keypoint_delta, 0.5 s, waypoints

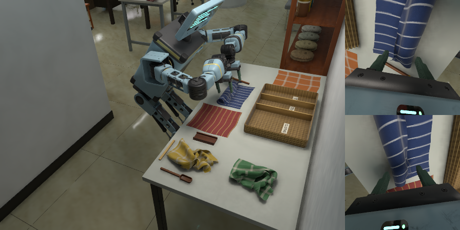R 267 959 1503, 21 97 -12, 86 -25 -45, 72. L 344 959 1639, 23 97 -12, -85 26 46, 72. Base. Camera 1825, -4 60 80, 100 7 0

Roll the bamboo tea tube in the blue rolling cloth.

R464535525573494459547446473 L458533516573493461547447475 B500499500
